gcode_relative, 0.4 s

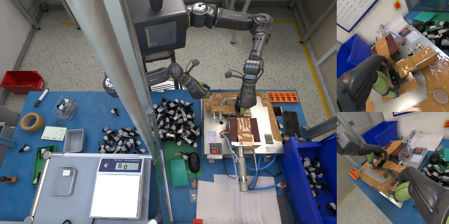R 422 182 157, -17 74 -65, 98 10 -14, 6, tips 15 32 125, 15 62 125, 6 43 74, -10 40 66, -21 39 59. L 538 303 132, -2 -1 -100, -98 21 2, 38, tips 13 -11 117, 15 -83 117, 6 -45 64, -10 -42 57, -22 -41 52. Base. Camera 877 -112 1014, -41 6 -91, 22 98 -3

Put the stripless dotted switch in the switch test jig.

T1 G91 G1 X0.4 Y0.3 Z-0.2 A0.0 B0.0 C0.0 S5.8
T2 G91 G1 X0.9 Y0.9 Z8.9 A0.0 B0.0 C0.0 S42.8
T2 M100 (thumb) 1.5 1.6 -0.7
T2 M100 (index) -0.5 -0.9 1.2
